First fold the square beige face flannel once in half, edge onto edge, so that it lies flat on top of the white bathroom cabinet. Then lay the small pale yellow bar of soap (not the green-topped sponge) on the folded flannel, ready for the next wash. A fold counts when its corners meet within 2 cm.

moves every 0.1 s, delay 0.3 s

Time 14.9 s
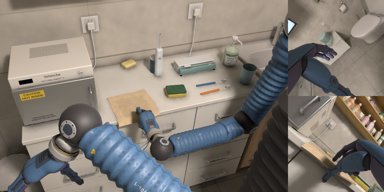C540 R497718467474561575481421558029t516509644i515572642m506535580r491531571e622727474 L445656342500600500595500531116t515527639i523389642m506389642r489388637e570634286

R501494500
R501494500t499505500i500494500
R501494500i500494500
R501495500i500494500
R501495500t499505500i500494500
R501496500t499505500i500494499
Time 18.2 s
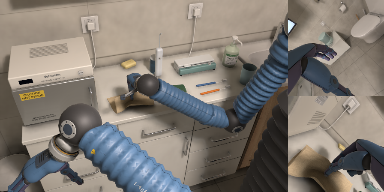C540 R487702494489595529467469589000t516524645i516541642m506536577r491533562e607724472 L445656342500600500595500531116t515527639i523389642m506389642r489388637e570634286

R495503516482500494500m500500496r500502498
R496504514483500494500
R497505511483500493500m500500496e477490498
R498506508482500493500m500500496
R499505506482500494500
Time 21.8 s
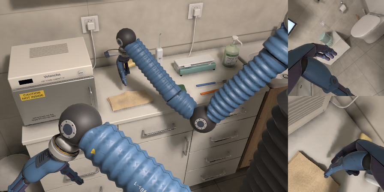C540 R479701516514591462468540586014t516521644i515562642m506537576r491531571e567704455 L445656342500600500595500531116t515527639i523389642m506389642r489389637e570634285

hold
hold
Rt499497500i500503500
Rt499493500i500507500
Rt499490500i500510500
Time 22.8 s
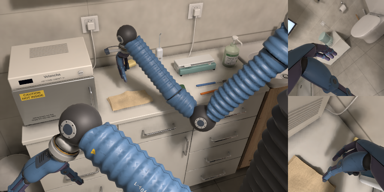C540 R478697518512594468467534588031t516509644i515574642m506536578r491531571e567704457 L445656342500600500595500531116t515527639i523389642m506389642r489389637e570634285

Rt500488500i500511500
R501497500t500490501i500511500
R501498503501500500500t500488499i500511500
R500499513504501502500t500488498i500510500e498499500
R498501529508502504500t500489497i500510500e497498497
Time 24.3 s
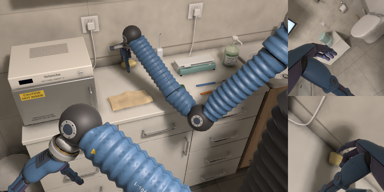C540 R478700553500600499470501595084t515473639i515611643m506534581r491531571e564703455 L445656342500600500595500531116t515527639i523389642m506389642r489389637e570634285

R501498500501500501500e498498496
Re490491484
R501497499e482483474
Re479478471
Re479477472
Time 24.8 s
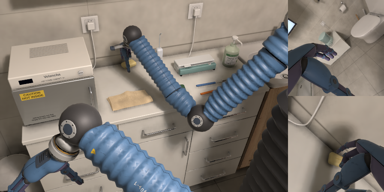C540 R478700554500600500470500595084t515473639i515611643m506534581r491531571e564702455 L445655342500600500595500531116t515527639i523389642m506389642r489388637e570634285

Re479475473
Re480474474
Re480473476
Re484477481
hold
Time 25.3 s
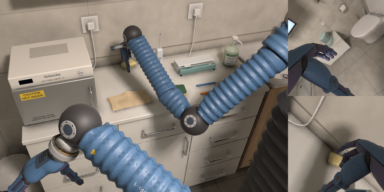C540 R478700554500600500470500595084t515473639i515611643m506534581r491531571e554692440 L445656342500600500595500531116t515527639i523389642m506389642r489388637e570634285

hold
hold
R497504507e504510514
R493510514501500500500e509518526
R493514516e508515525
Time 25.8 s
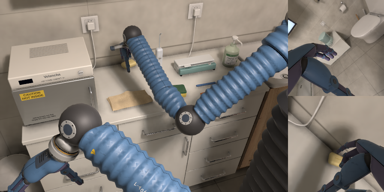C540 R478700554500600500470500595084t515473639i515611643m506534581r491531571e548683432 L445656342500600500595500531116t515527639i523389642m506389642r489389637e570634285

R495513513501500500500
R497512507
R499513502
R501513499
R502511499
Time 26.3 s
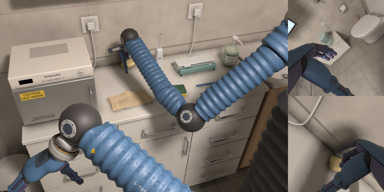C540 R474707560500600501470499595084t515473639i515611643m506534581r491531571e550688441 L445655342500600500595500531116t515527639i523389642m506389642r489388637e570634285

R502506500
hold
hold
R501498499
R502498499
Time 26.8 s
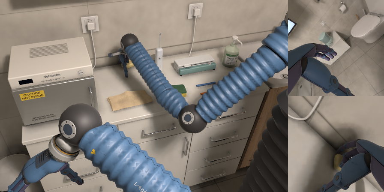C540 R474713561500600502470499595084t515473639i515611643m506534581r491531571e552690442 L445656342500600500595500531116t515527639i523389642m506389642r489389637e570634285

R507498501
R513497503
R517497504
R517497505
R516498505
R517497504
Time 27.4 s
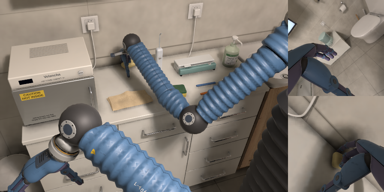C540 R478713562500600502470499595084t515473639i515611643m506534581r491531571e553691442 L445656342500600500595500531116t515527639i523389642m506389642r489389637e570634285

R517498501
R516498498
R513498492e513512499
R510497487e520518503
R508498485e523520506
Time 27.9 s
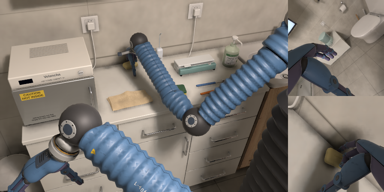C540 R486713563500600502470498595084t515473639i515611643m506534581r491531571e556694441 L445656342500600500595500531116t515527639i523389642m506389642r489388637e570634285

R506498484e523519507
R506498484e523518508
R505496486e520515509
R501489496e507506511
R497483506
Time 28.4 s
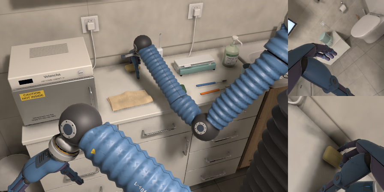C540 R490713557500600502470498595085t515473639i515611642m506534581r491531571e566703442 L445655342500600500595500531116t515527639i523389642m506389642r489388637e570634285

R494479512
R494480513
R497486508
hold
hold
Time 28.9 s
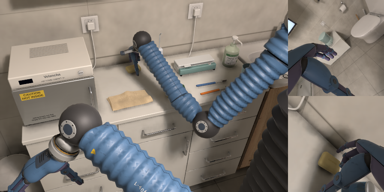C540 R489707558500600502470499595084t515473639i515611643m506534581r491531571e569705448 L445656342500600500595500531116t515527639i523389642m506389642r489388637e570634285

hold
Re495496494
R501498500e485487482
Re478479474
Re477475473
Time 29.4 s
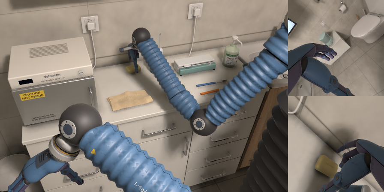C540 R488704559500600502470499595084t515473639i515611643m506534581r491531571e566703450 L445656342500600500595500531116t515527639i523389642m506389642r489388637e570634285

Re477474474
Re477473475
Re478472477
Re478470479
Re479468480
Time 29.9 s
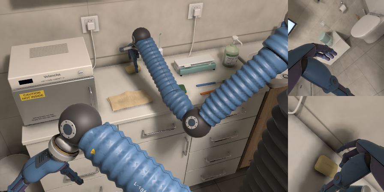C540 R488704559500600501470499595084t515473639i515611643m506534581r491531571e556693438 L445656342500600500595500531116t515527639i523389642m506389642r489388637e570634285

Re479468482
Re479467484
Re481467485
Re487477491
hold
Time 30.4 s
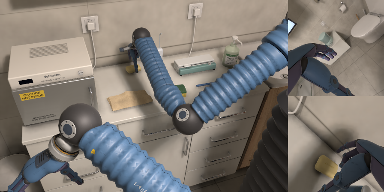C540 R488704559500600501470499595084t515473639i515611643m506534581r491531571e544677427 L445655342500600500595500531116t515527639i523389642m506389642r489388637e570634285

hold
hold
hold
Ri501500500m500500501
Ri503500500m499502514
Ri506500500m498517540
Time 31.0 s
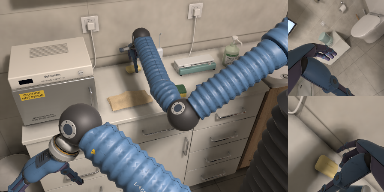C540 R488705559500600502470499595084t515473639i515611643m506534581r491531571e539667423 L445655342500600500595500531116t515527639i523389642m506389642r489388637e570634285

Ri507500500m499550555
Ri506500500m501565544
Rm502550518
Rm501531502
Rm500514499
hold
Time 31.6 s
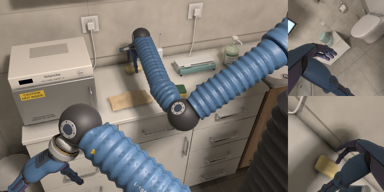C540 R488704559500600502470499595107t515473639i523611643m505580640r491531571e539667423 L445656342500600500595500531116t515527639i523389642m506389642r489388637e570634285

R501499500t500503501i500497499m500492500
R501502501501498499500t500506502i500493499m500488500e506511505
R501505502501497498500t500509502i500491500m500488500e510518509
R501506503501496497500t500510501i500490500m500491500e510520511
R501506503500496497500t500508502i500490500m500491500e510519511
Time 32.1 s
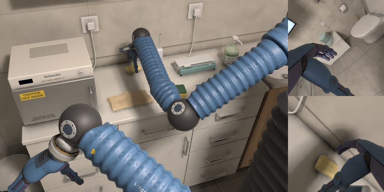C540 R488705559500600502470499595116t515474639i524610642m506609642r491531571e539667423 L445656342500600500595500531116t515527639i523389642m506389642r489388637e570634285

R501506502500496498500t500508501i500490500m500495500e510519511
R501505502501497498500t500510500i500494500m500495500e510517510
R501505503501497498500t500506499i500494500m500496500e511517511
R501505503501496498500t500503501i500499500m500499500e511517512
R501505503501496497500t500509502i499493500m500494499r500500498e511516513
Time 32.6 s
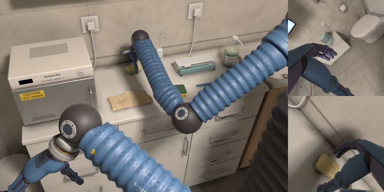C540 R488709561505600503464499593090t515488642i524594642m506591642r491531571e544677428 L445656342500600500595500531116t515527639i523389642m506389642r489388637e570634285

R501504501t500497500i500498500m500499500r501500500e508513510
R501501500t500499497r500500501
R501499499500499500500t500497496r500500501
hold
Rt500503500
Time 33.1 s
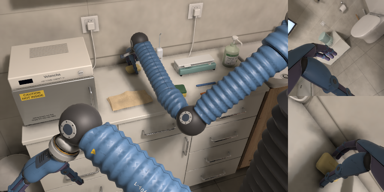C540 R488712563509599505459499591074t515497645i523586642m506586641r491531570e549685433 L445655342500600500595500531116t515527639i523389642m506389642r489388637e570634285

Rt500505501i500497500m500496500
Rt500508501i500493500m500493500
Rt500510501i500490500m500490500
Rt500511501i500489500m500489500
Rt499510501i500494500m500489500
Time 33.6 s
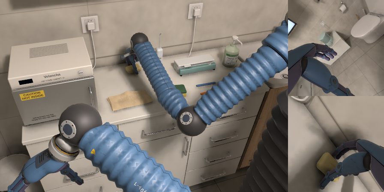C540 R488713562510599505458500591075t515496642i524586642m506587642r491531571e550686434 L445655342500600500595500531116t515527639i523389642m506389642r489388637e570634285

Rt500505501i499497499m500498499r500500499
R501498500t500512502i499494499m500495498r500500496
Rt501519502i499491498m500492496
Rm500491497r500500496
Rt500519502i499489498m500490497r500501496
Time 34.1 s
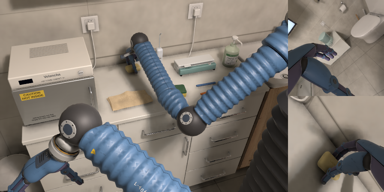C540 R488712563509599505458499591058t515506644i524579642m506578643r491531570e550686434 L445656342500600500595500531116t515527639i523389642m506389642r489388637e570634285

Ri499488498
Rr500501496
hold
R502492498m500489497r500501497e502502503
R502480496e505507507
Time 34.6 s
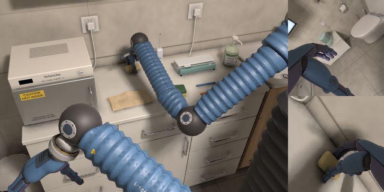C540 R488713563509599505458499591056t515508644i524579642m506579642r491532564e550686434 L445656342500600500595500531116t515527639i523389642m506389642r489388637e570634285

R501472495t501517501r500501498e507510512
R501471495e507512514
R501477496r500502498e505509512
Re502504507
hold
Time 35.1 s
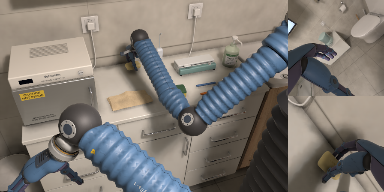C540 R488707561510599505458499591056t515508644i524579642m506579642r491533560e552688436 L445656342500600500595500531116t515527639i523389642m506389642r489389637e570634285

hold
hold
R501496487500501500500e512512502
R501495472e526524503
R500495456500502501500e539534505
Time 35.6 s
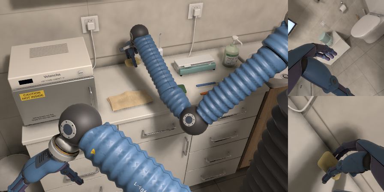C540 R488701561510599505458500591056t515508644i524579642m506579642r491535558e553691439 L445656342500600500595500531116t515527639i523389642m506389642r489388637e570634285

R500494444t502517502m500489498e545537510
R499495437499502500500e547536516
R499495435499502500500e542530521
R499495434499503500500e534522517
R499496434e524514506
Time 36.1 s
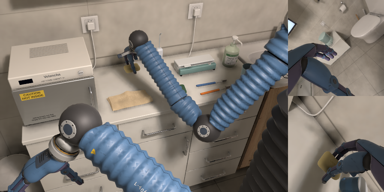C540 R487700540509599505460499592056t515508644i524579642m506579642r491535558e568704441 L445656342500600500595500531116t515527639i523389642m506389642r489388637e570634285

R499494438499502500500e516508501
R499496444499502500500e511505498
R500505460499502500500e509504496
R500514477e511506502
R500518490e512507514
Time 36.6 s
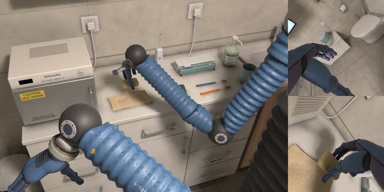C540 R486699507509599505464499593056t516508644i524579642m506578643r491535558e585715447 L445656342500600500595500531116t515527639i523389642m506389642r489388637e570634285

R501518497e511506513
R501515500
R501511499
R501504499
hold
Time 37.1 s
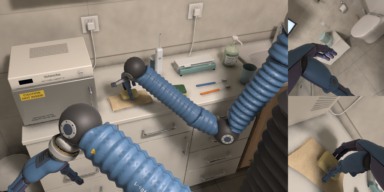C540 R486707498510599504465500594056t516508644i524579642m506578643r491535558e592718450 L445655342500600500595500531116t515527639i523389642m506389642r489388637e570634286

hold
hold
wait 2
Rt500508501i499494499m500495498
Rt499500500i500500501m500499500
Rt500499500i500501500m500501500
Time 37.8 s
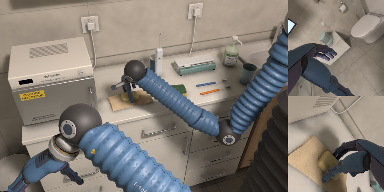C540 R486710498510599504465500594056t516508644i524579642m506578643r491535558e594719450 L445656342500600500595500531116t515527639i523389642m506389642r489388637e570634286

hold
Ri500501499m500501500
Rt501500500i500501500m500501500
Rt500496499i500505500m500505500r500500501
Rt500492499i500505500r500498506
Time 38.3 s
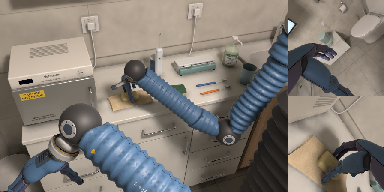C540 R486710498510599504465500594060t516505644i524580642m506580643r491535558e594719450 L445656342500600500595500531116t515527639i523389642m506389642r489388637e570634286

Rt499493499i500503500m500503500r500498506
Rt499497499i500499500m500500499r500498507
R501492499r500498506
R501481499r500498506
R501470499
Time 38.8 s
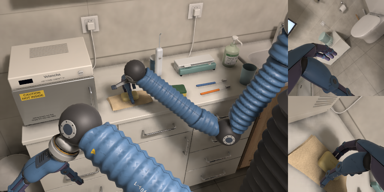C540 R486710498510599504465500594072t515498643i524585642m506585643r491533563e594719450 L445656342500600500595500531116t515527639i523389642m506389642r489388637e570634286

R502464497
R505463491
R508463482e486493496
R510466474
R512468470
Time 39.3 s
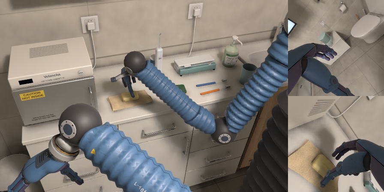C540 R486700498510599504465500594070t515499643i524584642m506584642r491531570e589717450 L445656342500600500595500531116t515527639i523389642m506389642r489388637e570634286

R511472471
R509478477e494494480
R507486486e495494482
Re497497489
R502497499
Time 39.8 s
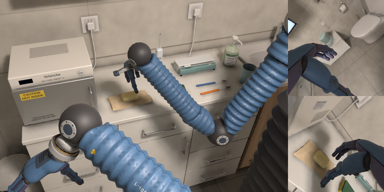C540 R491682484509599504465499594070t515499643i524584642m506584642r491531570e584714445 L445656342500600500595500531116t515527639i523389642m506389642r489388637e570634286

R501498500
hold
hold
hold
hold
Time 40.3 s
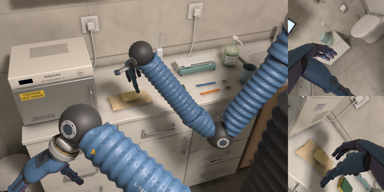C540 R492680482510599504465500594070t515499643i524584642m506584642r491531570e582712440 L445656342500600500595500531116t515527639i523389642m506389642r489389637e570634286

R501498500
hold
hold
hold
hold
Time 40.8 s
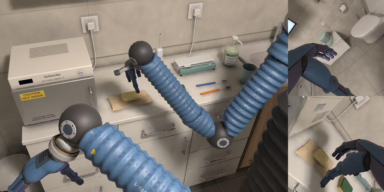C540 R492680482510599504465500594070t515499643i524584642m506584642r491531570e582712440 L445656342500600500595500531116t515527639i523389642m506389642r489388637e570634286

hold
hold
hold
hold
hold
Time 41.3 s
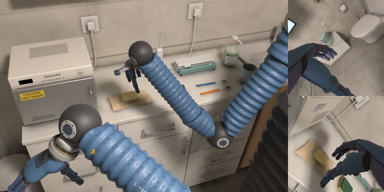C540 R492680482510599504465500594070t515499643i524584642m506584642r491531570e582712440 L445656342500600500595500531116t515527639i523389642m506389642r489388637e570634286

done
